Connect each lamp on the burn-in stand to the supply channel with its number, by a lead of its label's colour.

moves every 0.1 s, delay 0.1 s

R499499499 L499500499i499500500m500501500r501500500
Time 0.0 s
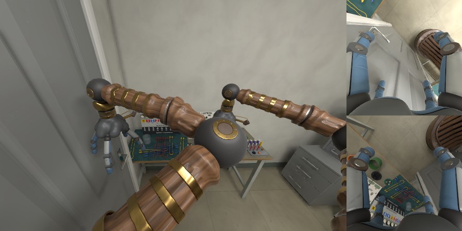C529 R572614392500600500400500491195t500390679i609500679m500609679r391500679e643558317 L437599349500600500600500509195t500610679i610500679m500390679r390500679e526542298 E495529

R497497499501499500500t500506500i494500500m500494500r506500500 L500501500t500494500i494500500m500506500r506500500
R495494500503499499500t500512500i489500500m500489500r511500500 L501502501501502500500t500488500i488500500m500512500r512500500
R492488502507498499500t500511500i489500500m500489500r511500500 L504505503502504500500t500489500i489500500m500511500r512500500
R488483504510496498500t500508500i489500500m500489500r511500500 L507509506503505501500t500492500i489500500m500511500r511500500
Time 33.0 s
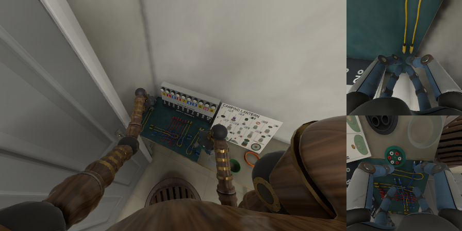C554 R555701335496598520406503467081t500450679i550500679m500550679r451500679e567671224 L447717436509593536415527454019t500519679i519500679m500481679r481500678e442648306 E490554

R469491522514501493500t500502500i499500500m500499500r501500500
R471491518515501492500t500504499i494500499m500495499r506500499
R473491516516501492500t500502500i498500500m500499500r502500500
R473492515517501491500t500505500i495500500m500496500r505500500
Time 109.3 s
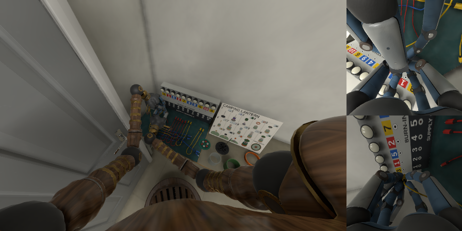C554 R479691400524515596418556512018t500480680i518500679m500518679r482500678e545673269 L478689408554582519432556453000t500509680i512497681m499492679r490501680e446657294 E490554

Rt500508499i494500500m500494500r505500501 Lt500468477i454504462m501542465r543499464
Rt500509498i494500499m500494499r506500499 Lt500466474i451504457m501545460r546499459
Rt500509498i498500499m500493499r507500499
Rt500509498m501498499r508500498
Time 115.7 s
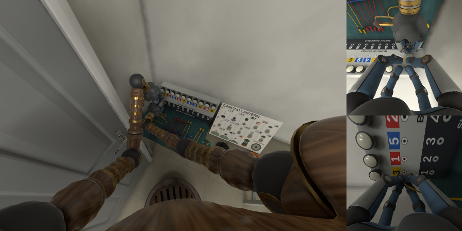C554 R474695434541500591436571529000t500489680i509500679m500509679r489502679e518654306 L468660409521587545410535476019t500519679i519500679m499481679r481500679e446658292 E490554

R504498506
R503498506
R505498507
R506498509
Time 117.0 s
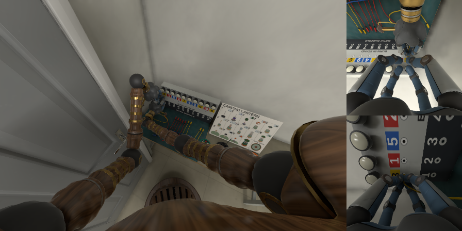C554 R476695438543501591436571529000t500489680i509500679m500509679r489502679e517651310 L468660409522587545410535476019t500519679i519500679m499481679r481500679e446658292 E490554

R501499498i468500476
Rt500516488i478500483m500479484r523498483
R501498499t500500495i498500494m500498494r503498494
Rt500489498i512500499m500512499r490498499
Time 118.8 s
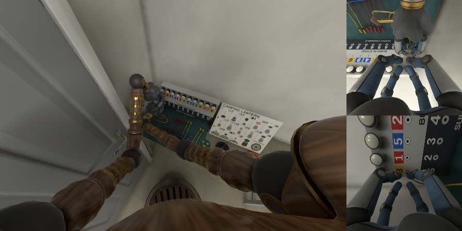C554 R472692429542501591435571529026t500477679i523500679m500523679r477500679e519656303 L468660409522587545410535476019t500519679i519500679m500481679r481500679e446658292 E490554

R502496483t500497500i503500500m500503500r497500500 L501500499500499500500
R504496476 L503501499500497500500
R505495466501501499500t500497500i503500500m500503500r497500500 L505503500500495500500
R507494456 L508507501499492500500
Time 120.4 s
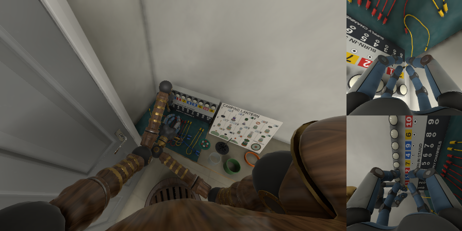C554 R507682373543501590436571530036t500472679i527500679m500528679r472500679e559675246 L483683414489592538451529418019t500519679i519500679m499481679r481500679e460654295 E490554

R515498489 L504537501499492500500
R506499495 L501544500499494499500
R501499498 L500545499500496499500
L499542498500497500500
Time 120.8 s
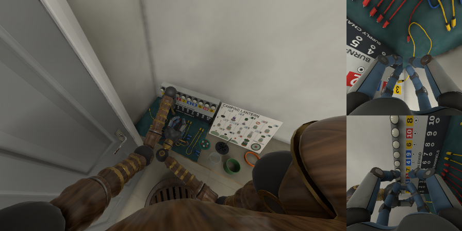C554 R515681369543500590436571530036t500472679i527500679m500528679r472500679e564674238 L486699415484593534463527411019t500519679i519500679m499481679r481500679e462654295 E490554

L499534498500498500500
L500524498
L500515498501499499500
L500507499
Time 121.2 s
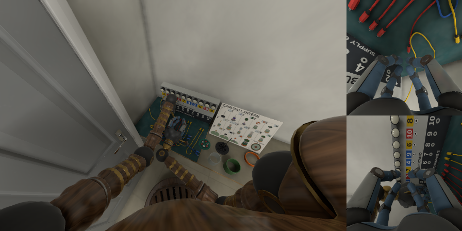C554 R515681368543500590436571531036t500472679i527500679m500528679r472500679e564674238 L486715415483593533467526409019t500519679i519500679m500481679r481500679e462654293 E490554

L499501499500500500500
hold
hold
L500499499
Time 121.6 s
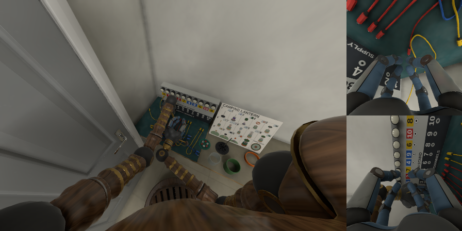C554 R515681368543500590436571531036t500472679i527500679m500528679r472500679e564674238 L486717415483593533467527409019t500519679i519500679m499481679r481500679e462655293 E490554

hold
R499500499
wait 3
L499504499
L499510498500501500500
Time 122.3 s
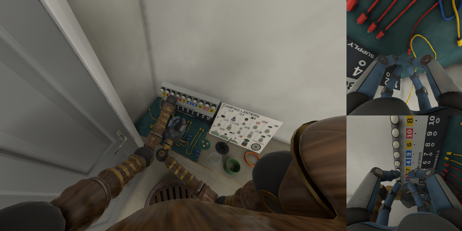C554 R515681368543500590436571531036t500472679i527500679m500528679r472500679e564674239 L486717415483593533467527409019t500519679i519500679m500481679r481500679e462655293 E490554

L496515499500502500500
L493517500
L489514503
L487509506501501500500
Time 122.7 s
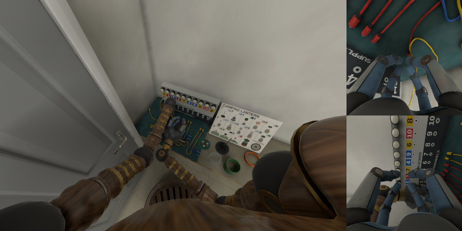C554 R515681368543500590436571531036t500472679i527500679m500528679r472500679e564674239 L484723415483593533466526410019t500519679i519500679m500481679r481500679e461655293 E490554

L488507505
L492507503
L496506501
L499503500
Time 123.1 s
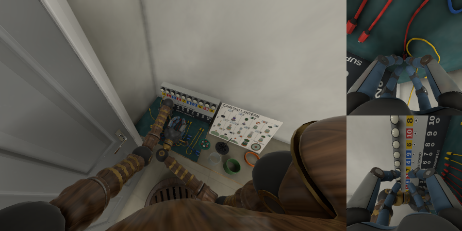C554 R515681368543500590436571531036t500472679i527500679m500528679r472500679e564674238 L480728418483593534465527410019t500519679i519500679m499481679r481500679e460654294 E490554

hold
L500500498
Lt500497500i497500500m501503500r503500500
Lt500495500i495500500m501506500r505500500
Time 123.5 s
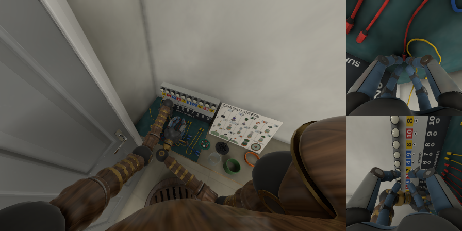C554 R515681368543500590436571531036t500472679i527500679m500528679r472500679e564674239 L479729418483592534465527410019t500519679i519500679m499481679r481500679e460654295 E490554

Lt500495500r505500500
Lt500495500i495500500m500506500r506500500
Lt500494500i494500500m500506500r506500500
Lt500494499i494500499m500506499r506500499
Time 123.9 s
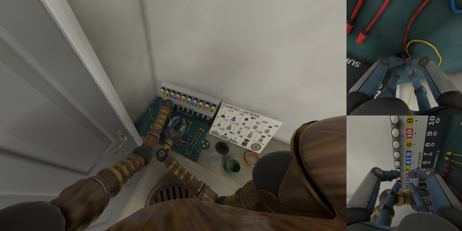C554 R515681368543500590436571531036t500472679i527500679m500528679r472500679e564674239 L479729418483593534465527410008t500514679i516500680m500486680r486500679e460654294 E490554

Lt500493499i492501499m500508500r507500499
Lt500492498i491501498m500509500r509500500
Lt500492499i489501500m500510499r509500500
Lt500490499i488501498r510500498
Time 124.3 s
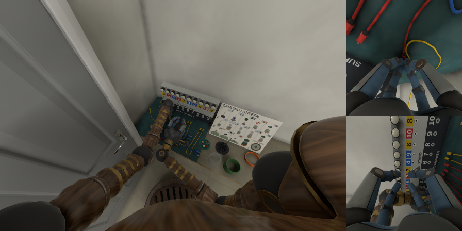C554 R515681369543500590436571531036t500472679i527500679m500528679r472500679e564674239 L480728418483593534465527410002t500511681i514499682m500489683r488500682e460654295 E490554

Lt500486494i483501490m500518491r518500492
Lt500475483i462502476m500539476r538501477
Lt500463472i447502459m500555458r554501459
Lt500460470i443502455m500559453r558501453
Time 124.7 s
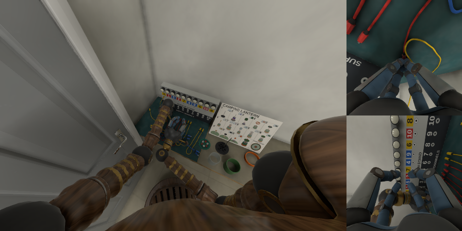C554 R515681369543500590436571531036t500472679i527500679m500528679r472500679e564674239 L480728418483593534465527410000t500509683i511498683m500490684r490499684e460654295 E490554

Li443502454
hold
Lm501557453
hold
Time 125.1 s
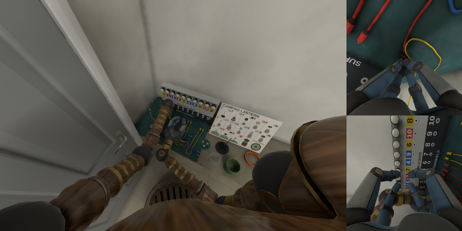C554 R515681369543500590436571531036t500472679i527500679m500528679r472500679e564674239 L480728418484593534465527410000t500510682i509498683m499491683r491501683e460654295 E490554

hold
L498498499t500460470
L498494499
R499499499 L499490500
L500488499
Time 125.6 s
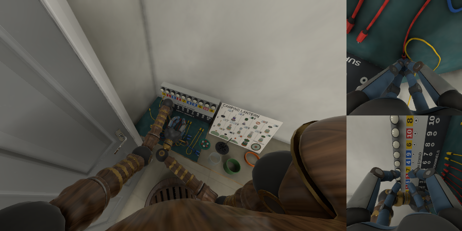C554 R515681368543500590436571531036t500472679i527500679m500528679r472500679e564674239 L479727418483593534465527410000t500510682i509499684m499492683r491501683e460655294 E490554

L500492498
L500497499
hold
hold
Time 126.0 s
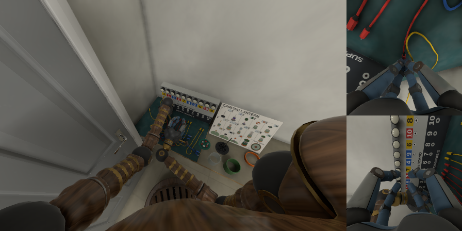C554 R515681368543500590436571531036t500472679i527500679m500528679r472500679e564674239 L479724418483593534465527410000t500510682i509499684m499492683r491501683e460655294 E490554

hold
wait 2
L499498499
hold
L499499499
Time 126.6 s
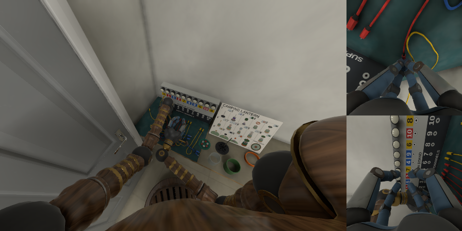C554 R515681368543500590436571531036t500472679i527500679m500528679r472500679e564674239 L479724418483593534465527410000t500510682i509499684m499492683r491501683e460655294 E490554

hold
hold
L502497498
L504494496
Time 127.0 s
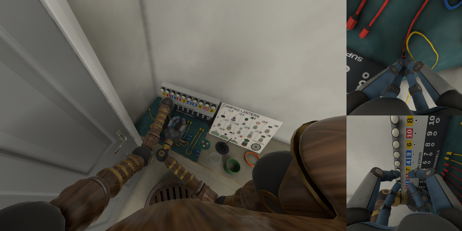C554 R515681368543500590436571531036t500472679i527500679m500528679r472500679e564674239 L479724418483593534465527410000t500510682i509499684m499492683r491501683e460655294 E490554

L507490494
L509487492500500499500e506501496
L511483489500502498500
L511481485499504497500
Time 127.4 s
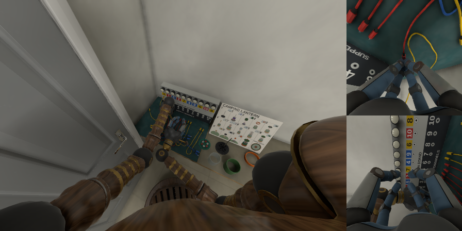C554 R515681368543500590436571531036t500472679i527500679m500528679r472500679e564674239 L483720415485593534465527411000t500510682i509499684m499492683r491501683e461656292 E490554

L511479482499507494500
L510478481499509492500
L508479478499511491500
L508478477499512489500
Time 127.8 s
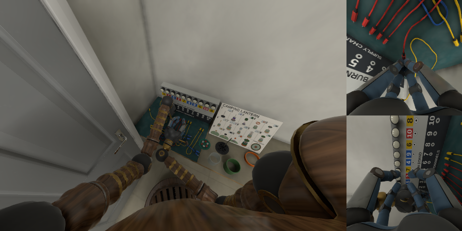C554 R515681368543500590436571531036t500472679i527500679m500528679r472500679e564674239 L488710408497594535457530415000t500510682i509499684m499492683r491501683e459660286 E490554

L507480479499513488500
L506482482499513489500
L504484487499513489500
L502486491499514488500
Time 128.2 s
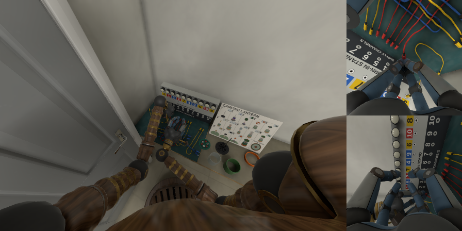C554 R515681369543500590436571531036t500472679i527500679m500528679r472500679e564674239 L492702399519593532447538424000t500510682i509499684m499492683r491501683e455664279 E490554

L500489494498514488500
R499500499 L499490496498513488500
R494500500 L499490498499513488500
R488501500500501500500 L499490498499513488500
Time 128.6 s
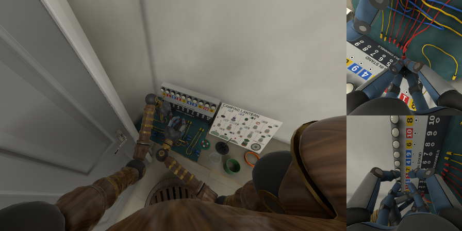C554 R514682369543500590436571531036t500472679i527500679m500528679r472500679e564674239 L494697397541588525440546435000t500510682i509499684m499492683r491501683e452664280 E490554

R480503501500501501500 L499491498499513489500
R473505503501501501500 L499491499499513489500
R465506505501501501500 L499491498499513488500
R460507506500502502500 L499491498499513489500
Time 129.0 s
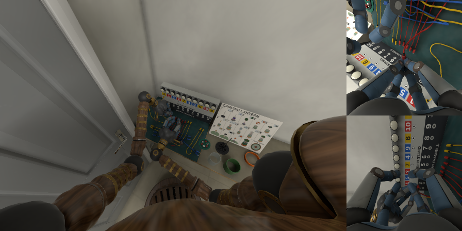C554 R504683370545499589436570533036t500472679i527500679m500528679r472500679e559675246 L494693396559579514437556446000t500510682i509499684m499492683r491501683e449662284 E490554

R462506505 L499492498500511490500
R469504504500501501500 L500493499500509492500
R478503502 L500495498499506495500
R486502500500500501500 L501496498499504496500
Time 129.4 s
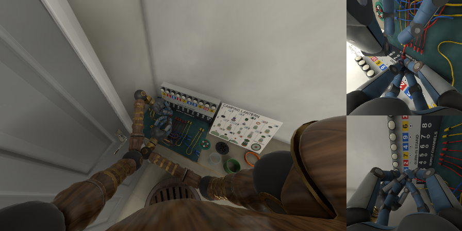C554 R489686372547499588436569535036t500472679i527500679m500528679r472500679e549675260 L495690395571570503438565456000t500510682i509499684m499492683r491501683e448659289 E490554

R494500499 L501497499500502498500
hold
hold
hold
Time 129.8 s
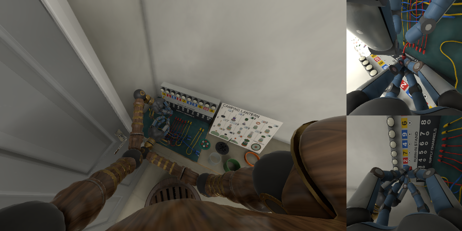C554 R486686372547500588435568535036t500472679i527500679m500528679r472500679e546674264 L495689395573569501438566458000t500510682i509499684m499492683r491501683e447658291 E490554

hold
R501500500
L501500499
hold
hold
